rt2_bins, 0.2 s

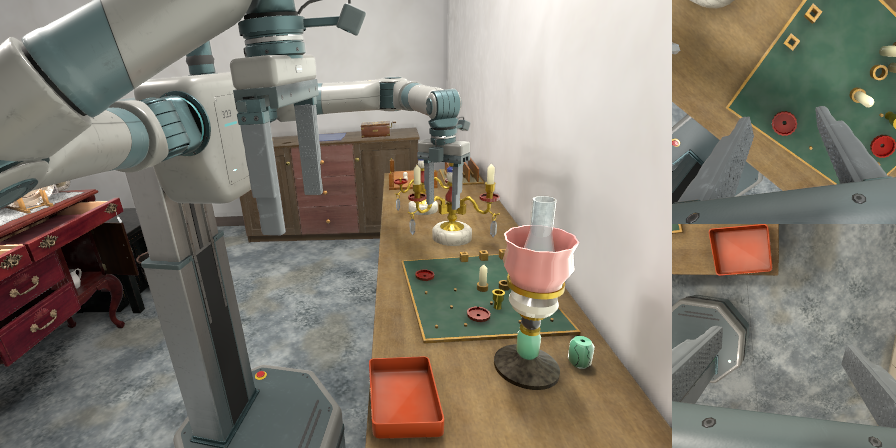R 454 -480 441, 0 0 -100, 0 -100 0, 128. L 617 160 218, 0 1 -100, 87 -50 0, 68. Base. Camera 638 -913 594, -28 89 -37, 96 26 -9

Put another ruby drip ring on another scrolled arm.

0 128 128 128 128 128 128 0 140 98 107 128 128 128 120 128 128 128
